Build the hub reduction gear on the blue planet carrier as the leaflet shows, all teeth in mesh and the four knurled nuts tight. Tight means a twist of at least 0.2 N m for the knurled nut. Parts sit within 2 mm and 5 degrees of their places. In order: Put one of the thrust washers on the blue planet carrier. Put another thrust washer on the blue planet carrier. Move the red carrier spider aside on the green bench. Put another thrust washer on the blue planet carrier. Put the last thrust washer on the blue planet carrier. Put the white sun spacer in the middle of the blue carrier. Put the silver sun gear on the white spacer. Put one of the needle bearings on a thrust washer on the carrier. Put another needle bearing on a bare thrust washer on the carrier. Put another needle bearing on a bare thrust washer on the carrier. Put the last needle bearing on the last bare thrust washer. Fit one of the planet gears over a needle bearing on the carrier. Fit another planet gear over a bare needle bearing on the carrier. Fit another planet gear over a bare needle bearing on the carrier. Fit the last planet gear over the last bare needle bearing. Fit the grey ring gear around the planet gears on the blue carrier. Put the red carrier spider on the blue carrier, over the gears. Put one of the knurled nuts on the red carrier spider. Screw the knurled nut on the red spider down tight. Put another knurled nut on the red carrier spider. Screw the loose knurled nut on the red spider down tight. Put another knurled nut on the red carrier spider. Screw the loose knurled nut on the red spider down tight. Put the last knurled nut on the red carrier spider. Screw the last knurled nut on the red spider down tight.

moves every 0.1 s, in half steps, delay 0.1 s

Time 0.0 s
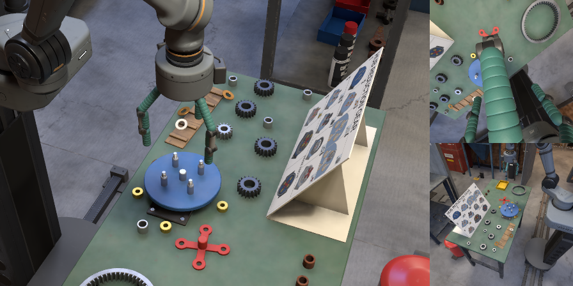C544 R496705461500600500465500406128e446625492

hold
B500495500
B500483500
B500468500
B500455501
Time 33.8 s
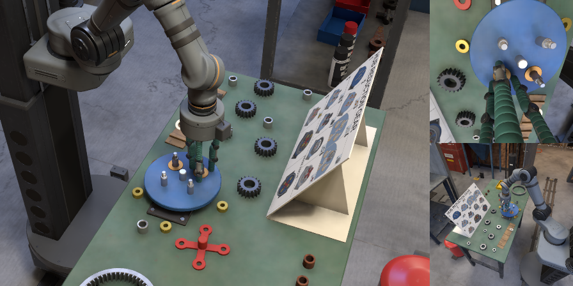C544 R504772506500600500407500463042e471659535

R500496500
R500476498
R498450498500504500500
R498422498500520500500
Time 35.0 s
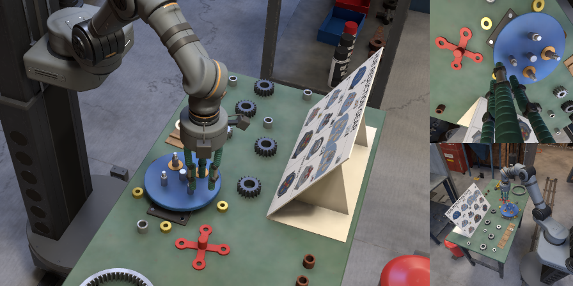C544 R505761480500600501422499563032e472669520

R506538400496590500500
R506532416496576500500
R503526438498558500500
R501516464498534500500
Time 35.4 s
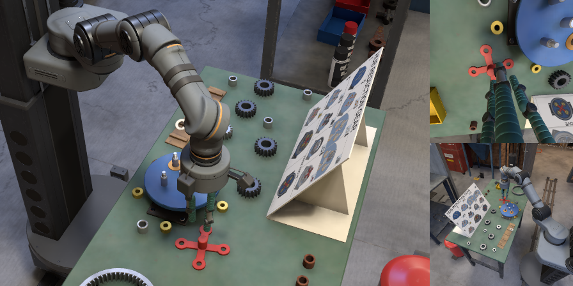C544 R506768463499600501467499594032e475682510

hold
hold
hold
hold
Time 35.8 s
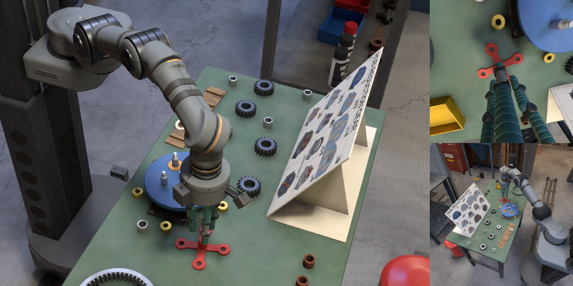C544 R506770458500600501481499598032e475688507

hold
R500500498
hold
hold
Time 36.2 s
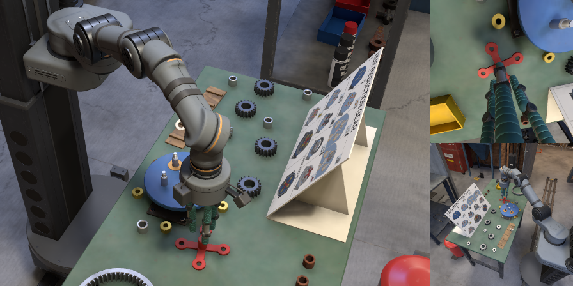C544 R506770458500600500481500598033e475688507

hold
R500510500498514498500
R498520500498526498500
R498526502500530500500
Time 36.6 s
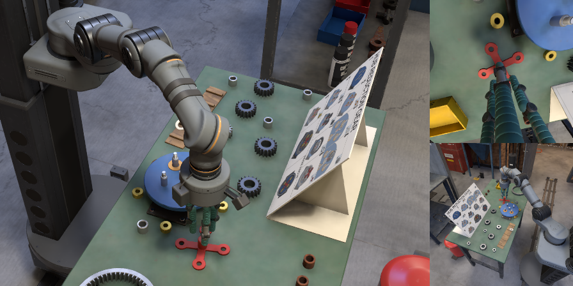C544 R506772458500600500491500600033e475687507

R500528500500528500500
R500530502500518500500
R498526502
R500516500
